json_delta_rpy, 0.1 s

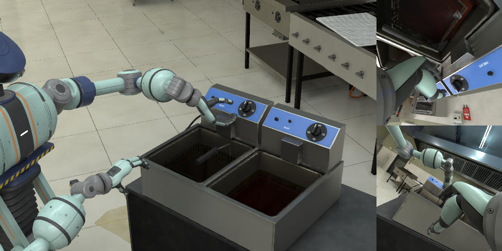R 393 163 169, 17 65 -74, 21 71 67, 88, tips 15 -5 124, 21 98 126, 4 98 126, -13 98 122. L 583 531 283, 69 72 -3, -26 29 92, 30, tips 15 -24 124, 21 -69 125, 4 -70 125, -13 -70 121. Camera 1213 -1073 1153, -39 79 -48, 90 43 -3

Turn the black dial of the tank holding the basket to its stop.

{"right": {"grip": 0.91}, "left": {"position": {"x": 0.6, "y": 2.6, "z": 2.6}, "rotation": {"roll": -5.9, "pitch": -2.3, "yaw": 3.4}}}
